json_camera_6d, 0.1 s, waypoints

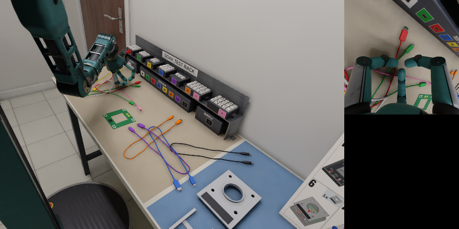R -225 -164 1054, 39 70 60, 57 34 -75, 17, tips 0 -17 136, 14 8 136, -15 8 136. Base. Camera 554, 9 -79 -60
{"arm": {"position": [-0.225, -0.164, 1.054], "rotation": [0.727, -0.633, 0.266, 0.568, 0.336, -0.751], "gripper": 0.017, "thumb": [0.000, -0.017, 0.136], "index": [0.014, 0.008, 0.136], "middle": [-0.015, 0.008, 0.136]}, "base": [0.000, 0.000, 0.000]}

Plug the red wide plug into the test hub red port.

{"arm": {"position": [-0.216, -0.163, 1.061], "rotation": [0.722, -0.638, 0.267, 0.574, 0.338, -0.746], "gripper": 0.017, "thumb": [0.000, -0.017, 0.136], "index": [0.014, 0.008, 0.136], "middle": [-0.015, 0.008, 0.136]}, "base": [0.000, 0.000, 0.000]}
